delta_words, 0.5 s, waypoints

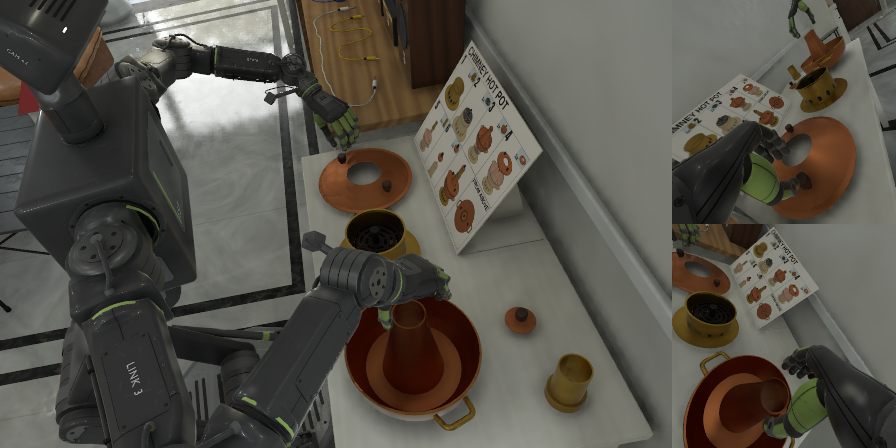R 9 684 443, -1 100 -1, 72 1 70, 74, tips 15 2 124, 21 91 125, 3 91 125, -13 92 122, -28 93 108. L -116 818 1031, 21 95 -24, -64 32 70, 35, tips 15 -22 125, 21 -72 126, 4 -72 125, -12 -73 122, -28 -75 109. Base. Camera 1623, -11 73 67, 99 15 0

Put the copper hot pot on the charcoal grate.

R down 44 near 1 tipaway 0 close 1t500500500i500500500m500500499r500500500l500500500 L right 0 open 1t500500500i500500500r500500500l500500500 B500500500
